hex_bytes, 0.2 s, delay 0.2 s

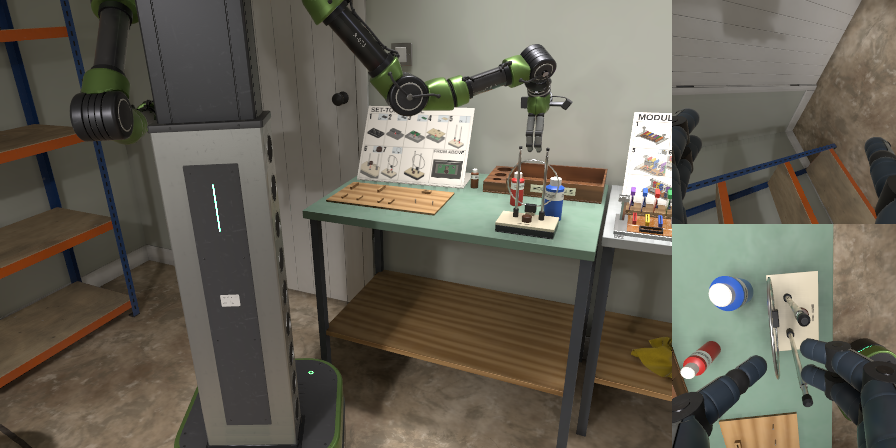R 540 381 1456, 0 100 -5, -48 -4 -88, 26, tips 0 -22 146, 12 21 147, -12 21 146. L -497 407 1617, 3 50 87, -2 87 -50, 126, tips 0 75 145, 12 -74 147, -12 -74 147. Base. Camera 1367, -2 37 93, 100 6 0

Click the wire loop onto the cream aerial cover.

8047FE7D3800800800CA1800800800800800800800800800800800800800800800000800800800800800800800800800800800800
